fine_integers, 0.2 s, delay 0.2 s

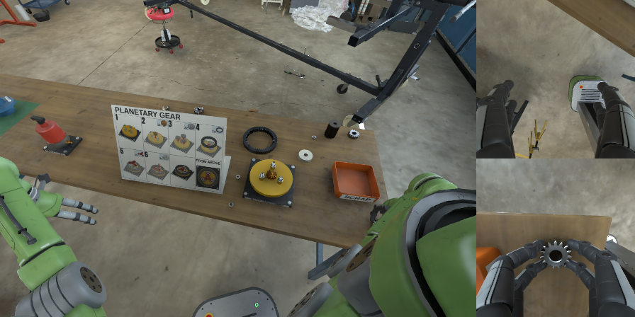R 246 -558 19, 0 0 -100, -92 39 0, 33, tips 19 -24 147, 18 25 147, -18 22 147, -18 -22 146. L 452 431 128, 0 0 -100, 0 -100 0, 126, tips 18 74 147, 18 -74 147, -18 -74 147, -18 74 147. Base. Head -13 53. Camera 105 -17 751, 59 -14 -80, -23 -97 0
24578,-55798,1873,17360,-26160,16,3268,1878,-2392,14708,1842,2476,14683,-1842,2205,14657,-1842,-2155,14625,45150,43111,12779,-31414,6,26,12610,1843,7401,14657,1842,-7408,14653,-1842,-7409,14653,-1842,7409,14653,0,0,0,-2302,9195

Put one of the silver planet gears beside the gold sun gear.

24556,-55850,3831,17358,-26164,21,1470,1813,-267,13815,1842,-473,13417,-1842,-340,13570,-1842,261,13609,45150,43061,12806,-31413,7,10,12610,1843,7402,14656,1842,-7409,14653,-1842,-7409,14653,-1842,7409,14653,2,-3,3,-2295,9195
